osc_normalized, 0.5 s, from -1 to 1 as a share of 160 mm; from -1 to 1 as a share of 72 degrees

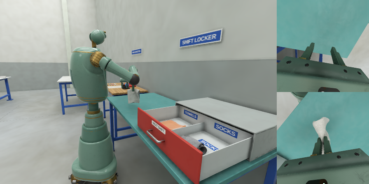R 396 -79 999, 1 0 -100, 43 90 1, 8. L 432 324 960, 0 0 -100, -100 0 0, 56. Base. Camera -105 -1336 1265, 40 89 -21, 91 -40 1

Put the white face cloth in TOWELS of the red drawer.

[0.054, -0.663, 0.216, -0.005, 0.001, -0.163, 0.92, 0.000, 0.000, 0.000, 0.000, 0.000, 0.000, -0.01, 0.000, 0.000, 0.000]
